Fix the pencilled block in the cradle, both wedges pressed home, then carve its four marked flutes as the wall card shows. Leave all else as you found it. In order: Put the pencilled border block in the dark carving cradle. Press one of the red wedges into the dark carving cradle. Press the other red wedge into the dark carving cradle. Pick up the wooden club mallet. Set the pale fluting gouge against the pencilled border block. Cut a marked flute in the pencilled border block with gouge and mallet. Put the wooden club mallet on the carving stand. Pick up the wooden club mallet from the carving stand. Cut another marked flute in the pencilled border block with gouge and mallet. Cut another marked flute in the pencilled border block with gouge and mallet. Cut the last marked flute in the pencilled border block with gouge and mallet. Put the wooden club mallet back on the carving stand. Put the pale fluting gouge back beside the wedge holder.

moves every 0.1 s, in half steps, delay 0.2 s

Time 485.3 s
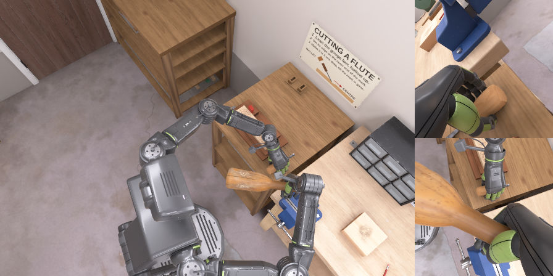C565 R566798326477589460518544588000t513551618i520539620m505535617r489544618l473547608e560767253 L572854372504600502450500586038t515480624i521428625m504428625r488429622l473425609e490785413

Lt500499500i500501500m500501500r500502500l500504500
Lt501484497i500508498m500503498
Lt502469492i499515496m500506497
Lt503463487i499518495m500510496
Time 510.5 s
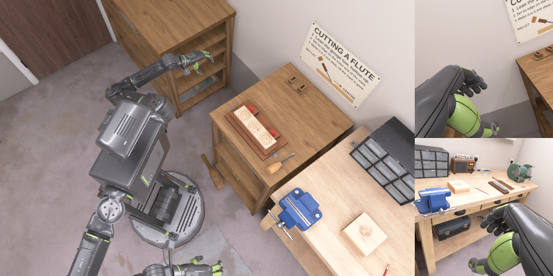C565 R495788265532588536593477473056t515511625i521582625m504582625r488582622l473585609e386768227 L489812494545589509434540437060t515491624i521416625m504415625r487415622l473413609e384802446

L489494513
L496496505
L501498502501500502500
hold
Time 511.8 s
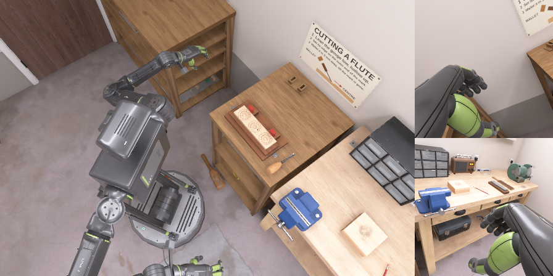C565 R495788265532588536593477473056t515511625i521582625m504582625r488582622l473585609e386769227 L484810499540590518434542438060t515491624i521416625m504415625r487415622l473413609e383800445

L495530496497498504500e516546483
L490556494493498508500e524570469
L484578491490500510500e526570459
L480598488489500513500
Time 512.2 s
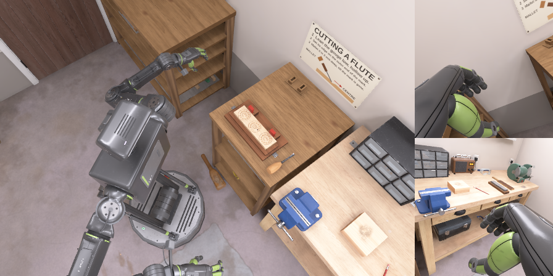C565 R495789265532588536593477473056t515511625i521582625m504582625r488582622l473585609e386769227 L483814498538591517433540437060t515491624i521416625m504415625r487415622l473413609e384805443

L476610486487498514500
L474618485486498517500
L475620486484498517500e485492481
L473620487484498517500e478472498
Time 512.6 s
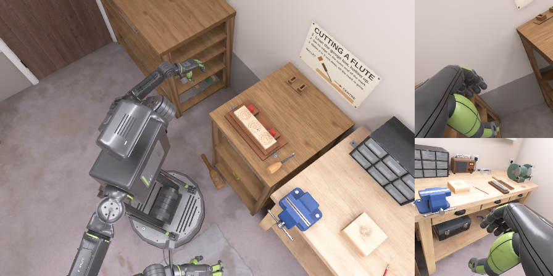C565 R495789265532588536593477473056t515511625i521582625m504582625r488582622l473585609e386768227 L477836495529595509431528433060t515491624i521416625m504415625r487415622l473413609e387816434

L473614487485498515500e487482500
L475612486487498514500e498498501
L478610485487500514500e505508502
L483606482489502513500
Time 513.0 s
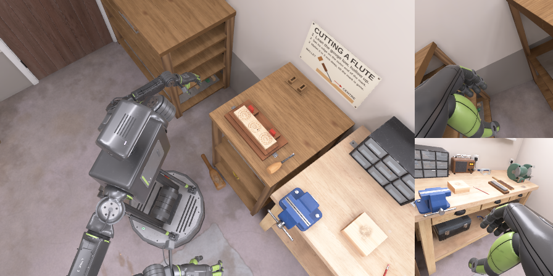C565 R495789265532588536593477473056t515511625i521582625m504582625r488582622l473585609e386768227 L471862492518598498429512430060t515491624i521416625m504415625r487415622l473413609e384814431

L488600477492504511500
L496592471497508506500
L499586464499510503500e509514495
L502582462500512500500e507506505
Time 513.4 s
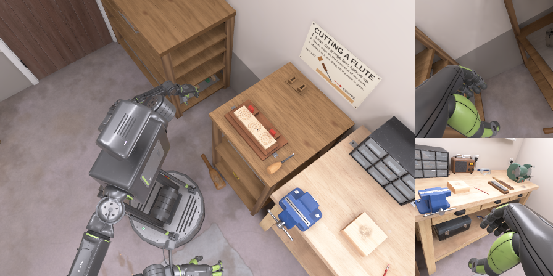C565 R495788265532588536593477473056t515511625i521582625m504582625r488582622l473585609e386768227 L467884487509599491427501432060t515491624i521416625m504415625r487415622l473413609e387817431

L502582462500512500500e512508509
L506584460500512500500
L505588459500514500500
L505588459500514500500
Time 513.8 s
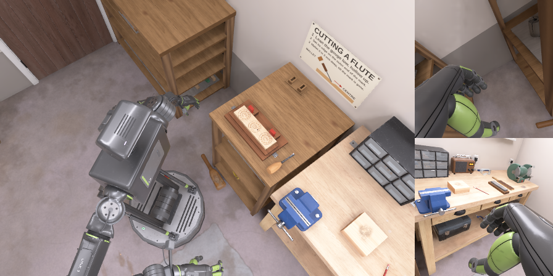C565 R495788265532588536593477473056t515511625i521582625m504582625r488582622l473585609e386768227 L467903479508599490422500438060t515491624i521416625m504415625r487415622l473413609e389819431

L504582461500512500500
L506574465500510500500
L504562470500510500500
L505544479500508500500
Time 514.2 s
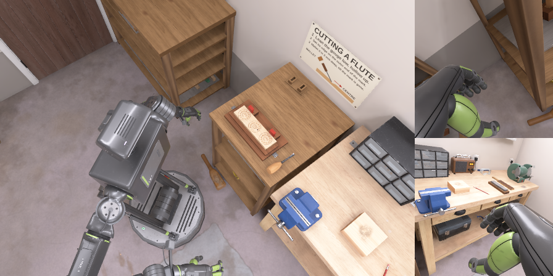C565 R495789265532588536593477473056t515511625i521582625m504582625r488582622l473585609e386768227 L468921470508599489416501446060t515491624i521416625m504415625r487415622l473413609e394823435

L502528487
L501514493
hold
hold
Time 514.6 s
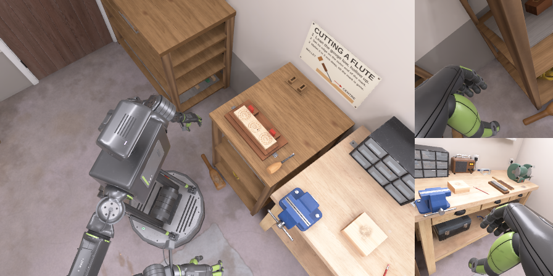C565 R495788265532588536593477473056t515511625i521582625m504582625r488582622l473585609e386768227 L468930466507599489414501450060t515491624i521416625m504415625r487415622l473413609e400824442

hold
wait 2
L501500502501502502500
hold
hold
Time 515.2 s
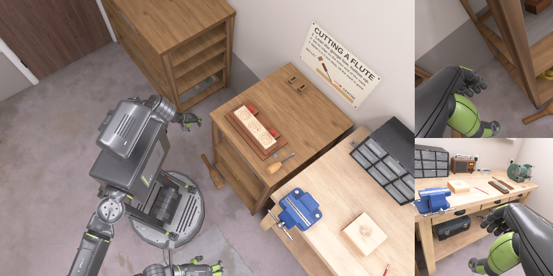C565 R495789265532588536593477473056t515511625i521582625m504582625r488582622l473585609e386768227 L468930466507599489414501450060t515491624i521416625m504415625r487415622l473413609e400824442

L500498500
hold
hold
R503502501 L502504499
R503508501e500510500 L502510499e501508502
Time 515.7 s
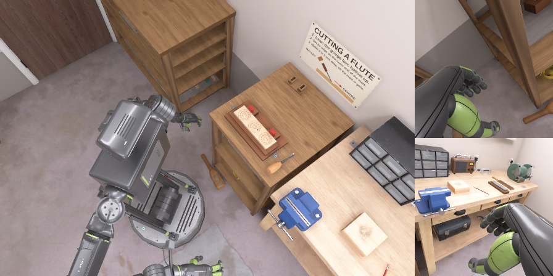C565 R495789265532588536593477473056t515511625i521582625m504582625r488582622l473585609e386768227 L468930466507599489413501450060t515491624i521416625m504415625r487415622l473413609e400824442

R503516501e500520500 L503516501e498518501
R502524499e500526500 L501522502e497524499
R502528499e500530500 L501526502e497528499
R503534501e500536500 L500534500e499534498
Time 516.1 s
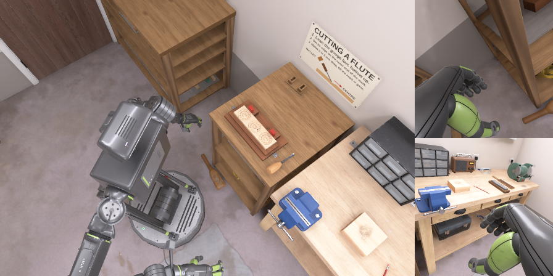C565 R495791265532588536593477473056t515511625i521582625m504582625r488582622l473585609e386770227 L468933466507599489413500450060t515491624i521416625m504415625r487415622l473413609e400826442

R503540501e500540500 L500540500e501540502
R503546501e498542501 L502546499e506542506
R503550501e498540501 L503550501e511540512
R503546501e498540501 L503546501e507540510
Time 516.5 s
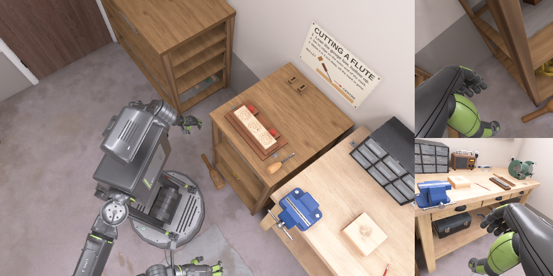C565 R495799265532588536593477473056t515511625i521582625m504582625r488582622l473585609e386778227 L468941466507599489413500450060t515491624i521416625m504415625r487415622l473413609e400833442

R504538500e500538500 L501538502e501540502
R502536499e500538500 L500538500e497540499
R502538499e500540500 L500538500e497540499
R502542499e500542500 L502540499e498542501
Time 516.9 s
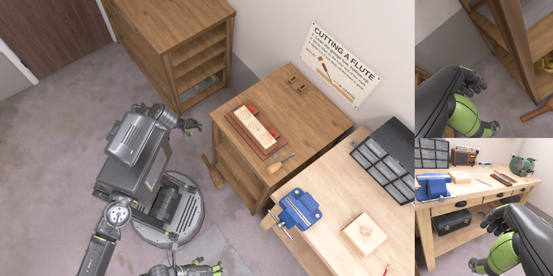C565 R495809265532588536593477473056t515511625i521582625m504582625r488582622l473585609e386786227 L468951466507599489413500450060t515491624i521416625m504415625r487415622l473413609e402842444

R503542501e500542500 L502540499e500542500
R503542501e500540500 L502542499e501542502
R503540501e500540500 L500540500e501540502
R503536501e500540500 L500538500e498540501
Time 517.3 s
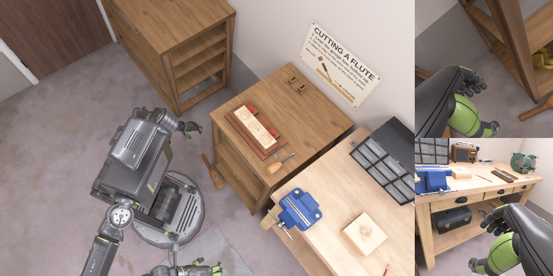C565 R495818265532588536593477473056t515511625i521582625m504582625r488582622l473585609e386795227 L468960466507599489413500450060t515491624i521416625m504415625r487415622l473413609e402851444

R503540501e498540501 L501540502e501540502
R503540501e498538501 L503540501e501540502
R502540499e498538501 L502540499e501540502
R502538499e498538501 L502538499e498538501
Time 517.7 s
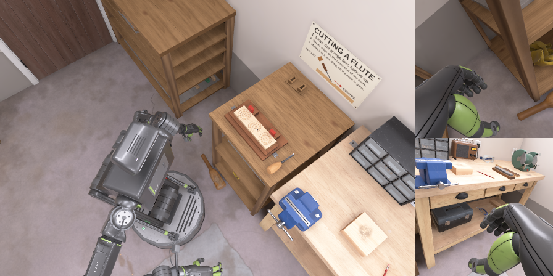C565 R495827265532587536593477473056t515511625i521582625m504582625r488582622l473585609e386804227 L468968466507599489413500450060t515491624i521416625m504415625r487415622l473413609e402859444

R502540499e498540501 L500538500e498538501
R503538501e500540500 L500538500e498538501
R503540501e500540500 L500540500e498540501
R503538501e498538501 L502540499e498540501
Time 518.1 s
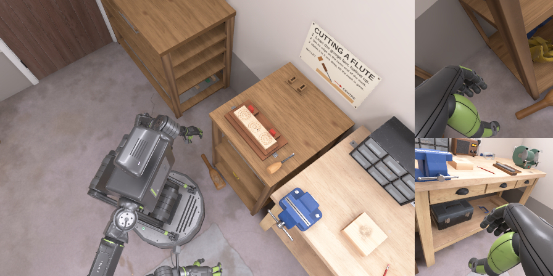C565 R495835265532587536593477472056t515511625i521582625m504582625r488582622l473585609e386812227 L468977466507599489413500450060t515491624i521416625m504415625r487415622l473413609e402868444

R503538501e498538501 L502538499e498540501
R502538499e498540501 L502538499e498540501
R502540499e498540501 L501538502e498540501
R503544501e498540501 L501542502e501540502
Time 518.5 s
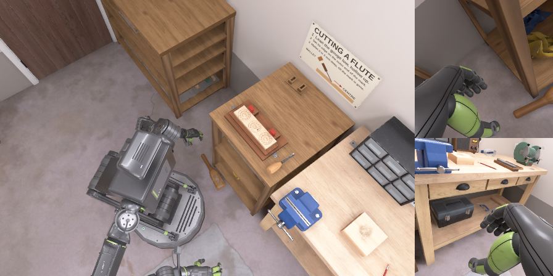C565 R495844265532587536593477473056t515511625i521582625m504582625r488582622l473585609e386821227 L468986466507599489413500450060t515491624i521416625m504415625r487415622l473413609e402877444

R503540501e498540501 L500542500e501540502
R503538501e498540501 L502538499e498538501
R502538499e498540501 L500536500e497538499
R502540499e498540501 L500540500e501540502
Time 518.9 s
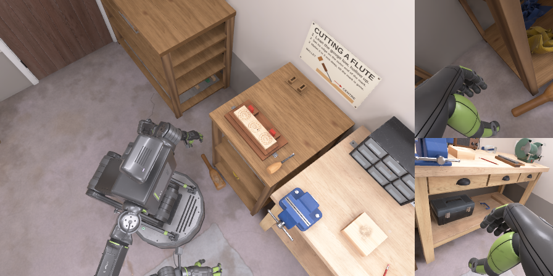C565 R495853265532587536593477473056t515511625i521582625m504582625r488582622l473585609e386830227 L468995466507599489413500450060t515491624i521416625m504415625r487415622l473413609e402886444

R503540501e498538501 L500540500e501540502
R503540501e498538501 L502540499e501540502
R503536501e498538501 L502538499e498540501
R500538500e498538501 L500536500e498538501
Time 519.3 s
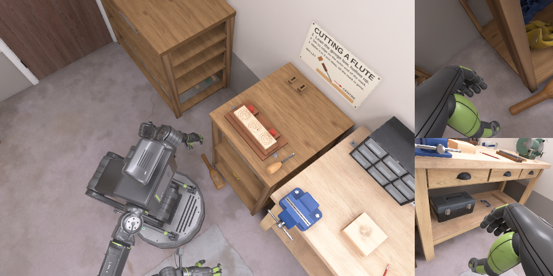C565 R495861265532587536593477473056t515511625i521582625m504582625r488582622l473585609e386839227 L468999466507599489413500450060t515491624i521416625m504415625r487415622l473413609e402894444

R502538499e498538501 L500538500e498538501
R503542501e498538501 L500540500e501540502
R503536501e498538501 L502538499e500538500
R501538502e498538501 L503538501e498538501
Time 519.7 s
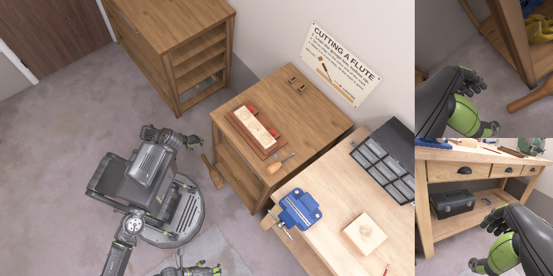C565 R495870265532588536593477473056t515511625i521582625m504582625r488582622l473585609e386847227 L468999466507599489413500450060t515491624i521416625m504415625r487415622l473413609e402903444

R500540500e498540501 L501538502e499540503
R502540499e498542501 L500540500e499540503
R502542499e498540501 L500540500e500540500
R503540501e500538500 L502540499e500540500
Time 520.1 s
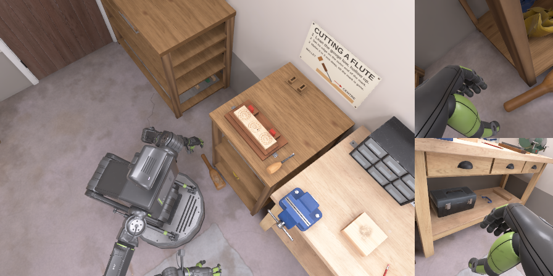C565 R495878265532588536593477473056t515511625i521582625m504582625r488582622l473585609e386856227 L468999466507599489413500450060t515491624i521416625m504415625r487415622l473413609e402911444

R503532501e500538500 L500534500e495538498
R503526501e502538499 L500526500e488536495
R502520499e500528500 L500518500e492526493
R502512499e498516501 L500512500e497518490
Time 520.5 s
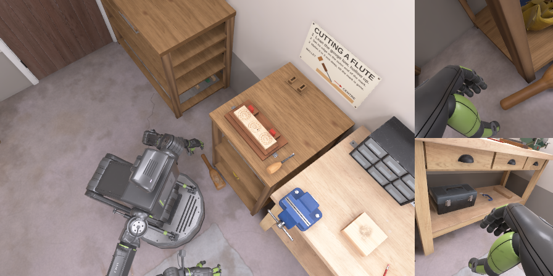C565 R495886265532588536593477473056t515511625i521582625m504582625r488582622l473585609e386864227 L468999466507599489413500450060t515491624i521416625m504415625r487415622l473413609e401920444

R503508501 L500506500e500508496
Le502504499
hold
hold
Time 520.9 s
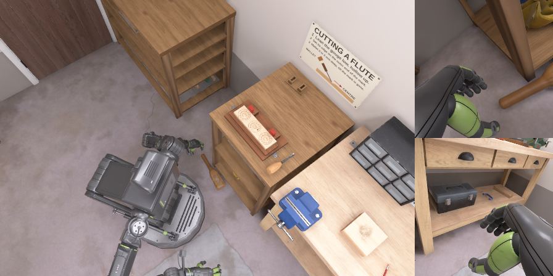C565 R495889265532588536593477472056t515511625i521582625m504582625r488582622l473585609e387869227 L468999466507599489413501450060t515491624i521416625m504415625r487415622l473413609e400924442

hold
hold
R500506500e496504502 L502508499e502506504
R502522499e496520502 L502522499e502522504
R503536501e498534501 L500536500e501536502
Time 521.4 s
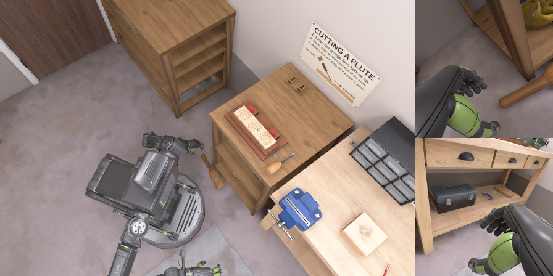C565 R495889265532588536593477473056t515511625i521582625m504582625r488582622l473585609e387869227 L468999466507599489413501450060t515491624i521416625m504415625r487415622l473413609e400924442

R503540501e498540501 L500540500e499540503
R500534500e498538501 L501534502e498536501
R500522500e498524501 L501520502e497522499
L500506500e500508500
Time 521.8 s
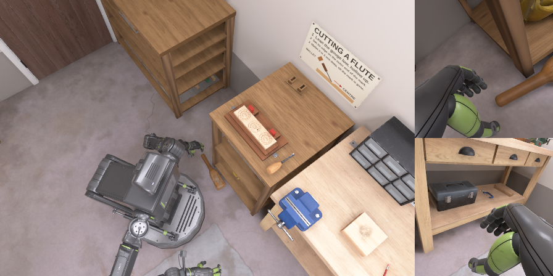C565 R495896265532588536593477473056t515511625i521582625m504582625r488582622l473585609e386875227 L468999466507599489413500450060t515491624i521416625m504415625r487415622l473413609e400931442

Le501498502
hold
hold
L502500499t500498500i500502500m500501500r500501500l500501500
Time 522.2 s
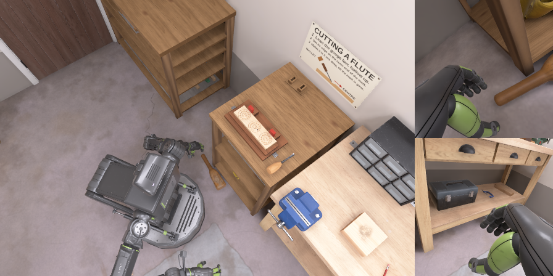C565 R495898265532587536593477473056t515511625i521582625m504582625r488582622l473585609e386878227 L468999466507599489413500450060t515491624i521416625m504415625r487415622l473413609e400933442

L505502497t500494500i500503500r500503500l500503500
L512506493t501482498i500509499m500505499
L525514487t500493500i500504500m500502500
L537522480498502501500t500505500i500498500m500501500
L546526475
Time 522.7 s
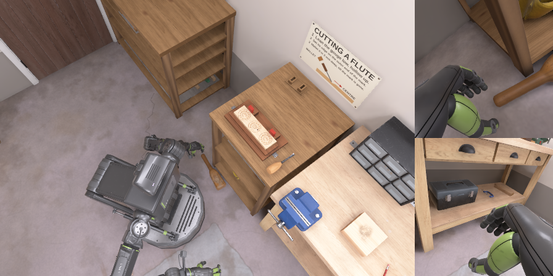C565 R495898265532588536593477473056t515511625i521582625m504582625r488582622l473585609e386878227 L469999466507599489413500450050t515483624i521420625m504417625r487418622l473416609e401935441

L551528472500502500500
L545530474500502500500
L541532480500504500500
L530534484
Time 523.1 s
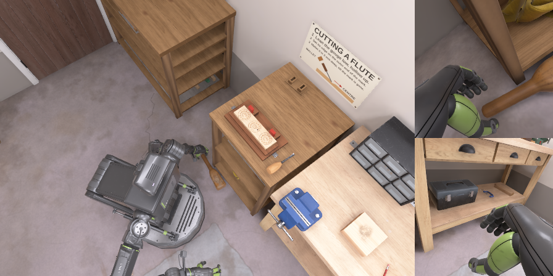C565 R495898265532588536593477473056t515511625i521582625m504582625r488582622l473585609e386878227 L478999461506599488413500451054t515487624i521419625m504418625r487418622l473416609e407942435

L519534490
L511534494
L506530499
L501522502
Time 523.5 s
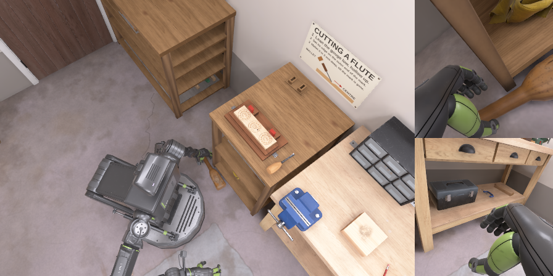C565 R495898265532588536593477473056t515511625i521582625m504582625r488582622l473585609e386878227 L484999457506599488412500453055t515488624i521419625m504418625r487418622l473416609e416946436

L499514503
hold
hold
hold
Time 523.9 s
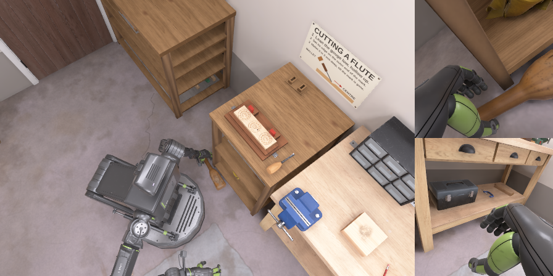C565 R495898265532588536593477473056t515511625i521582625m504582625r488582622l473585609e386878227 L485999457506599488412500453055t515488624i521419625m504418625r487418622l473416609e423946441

L499504498
L499510498
L501518497
L502524499
